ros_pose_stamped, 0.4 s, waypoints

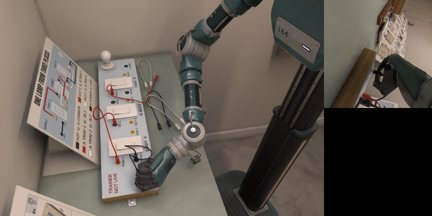R 522 -9 59, 81 -42 -40, 47 88 2, 0, tips 18 36 105, 19 55 107, 7 45 63, -10 43 56, -22 42 51. Base. Camera 609 394 787, -28 -63 -72, -92 39 1
pose: {position: {x: 0.5223, y: -0.0089, z: 0.0589}, orientation: {x: 0.206, y: 0.810, z: -0.126, w: 0.535}}
gripper: {position: 0.0000}
thumb: {thumb_x: 0.0178, thumb_y: 0.0355, thumb_z: 0.1054}
index: {index_x: 0.0190, index_y: 0.0548, index_z: 0.1071}
middle: {middle_x: 0.0068, middle_y: 0.0452, middle_z: 0.0630}
ring: {ring_x: -0.0099, ring_y: 0.0426, ring_z: 0.0564}
little: {little_x: -0.0216, little_y: 0.0418, little_z: 0.0513}
base: {forward: 0.0000, left: 0.0000, turn_left: 0.000}

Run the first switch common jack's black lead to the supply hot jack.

pose: {position: {x: 0.5197, y: -0.0099, z: 0.0549}, orientation: {x: 0.205, y: 0.809, z: -0.127, w: 0.535}}
gripper: {position: 0.0010}
thumb: {thumb_x: 0.0211, thumb_y: 0.0551, thumb_z: 0.0942}
index: {index_x: 0.0229, index_y: 0.0364, index_z: 0.0936}
middle: {middle_x: 0.0068, middle_y: 0.0445, middle_z: 0.0637}
ring: {ring_x: -0.0102, ring_y: 0.0429, ring_z: 0.0568}
little: {little_x: -0.0213, little_y: 0.0411, little_z: 0.0521}
base: {forward: -0.0002, left: 0.0001, turn_left: 0.000}
